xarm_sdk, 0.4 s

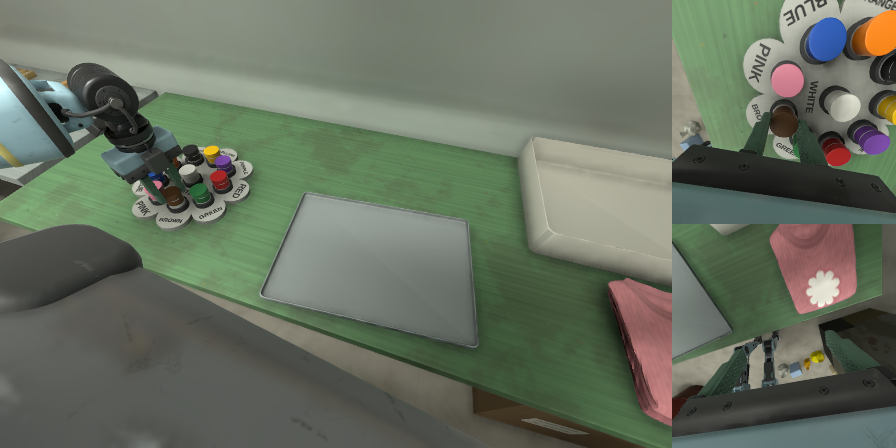R 394 -303 1084, 0 0 -100, 0 -100 0, 110. L 401 526 908, 0 1 -100, 99 -15 0, 36. Base. Head 25 52. Camera 178 32 1316, 56 26 -78, 42 -91 0
right.set_servo_cartesian([394.2, -302.8, 1083.6, -180.0, 0.0, 0.0])
right.set_gripper_position(850)
left.set_servo_cartesian([401.2, 526.3, 908.2, -179.9, -0.4, 81.3])
left.set_gripper_position(277)
base.move(0.0, 0.0, 0.0)
head.move(24.9, 51.7)

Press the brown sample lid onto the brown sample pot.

right.set_servo_cartesian([394.3, -302.8, 1083.1, -180.0, 0.0, 0.0])
left.set_servo_cartesian([401.2, 526.3, 901.9, -179.9, -0.4, 81.3])
left.set_gripper_position(362)
